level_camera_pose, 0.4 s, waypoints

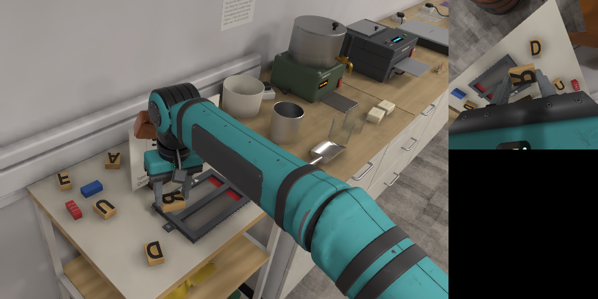R -48 605 600, -1 100 -1, -90 -1 -43, 50. Camera 759, 7 61 79, 99 -11 0
R488651400499600499410499457050

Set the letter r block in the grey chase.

R490664417500600500410500543040
